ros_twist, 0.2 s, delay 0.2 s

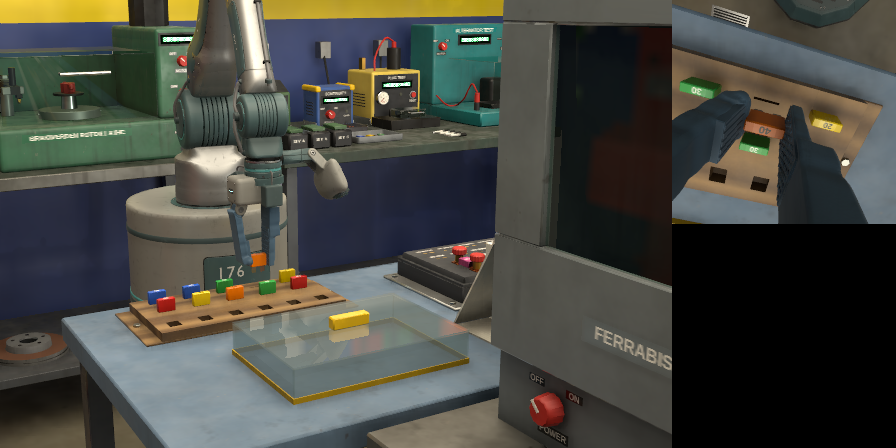R 408 -54 64, 0 0 -100, 1 100 0, 28. Base. Camera 1811 -702 499, -85 48 -24, 49 87 0

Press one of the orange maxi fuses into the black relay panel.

twist: {linear: {x: 0.054, y: 0.246, z: 0.072}, angular: {x: 0.00, y: 0.00, z: 0.00}}
gripper: {position: 0.000}
cmd_vel: {linear: {x: 0.000, y: 0.000}, angular: {z: 0.00}}
